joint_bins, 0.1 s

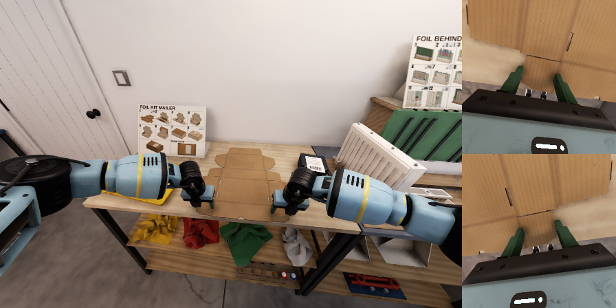R joints 95 34 -93 92 -111 70 -118, 547 -160 866, 20 6 -98, 0 -100 -7, 61. L joints 106 31 -109 91 -103 60 -117, 551 154 866, 21 -6 -98, -3 -100 6, 61. Torso joints 466. Base. Head 5 35. Camera 163 8 1401, 82 7 -57, 9 -100 0

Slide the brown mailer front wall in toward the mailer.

127 132 127 138 125 129 135 140 129 132 127 139 123 129 136 140 128 128 128 128 128 128
